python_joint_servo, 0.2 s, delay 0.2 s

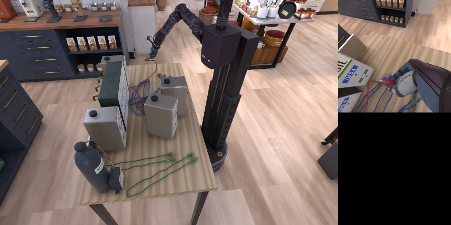R joints 45 103 -73 126 51 -50 169, 366 -427 1083, 67 31 -68, -22 -79 -57, 3, tips 11 28 104, 13 50 105, 6 38 53, -9 36 47, -18 35 43. Torso joints 834. Base. Camera 800 841 1830, -31 -63 -71, -90 44 0
arm.servo_j([0.779, 1.802, -1.279, 2.195, 0.884, -0.874, 2.954])
arm.gripper.move(0.003)
arm.move_thumb(0.011, 0.028, 0.104)
arm.move_index(0.013, 0.050, 0.105)
arm.move_middle(0.006, 0.038, 0.053)
arm.move_ring(-0.009, 0.036, 0.047)
arm.move_little(-0.018, 0.035, 0.043)
torso.move(0.834)
base.move(0.000, 0.000, 0.000)

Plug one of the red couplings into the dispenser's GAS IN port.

arm.servo_j([0.778, 1.802, -1.279, 2.193, 0.885, -0.873, 2.952])
arm.gripper.move(0.000)
arm.move_thumb(0.018, 0.058, 0.090)
arm.move_index(0.020, 0.019, 0.088)
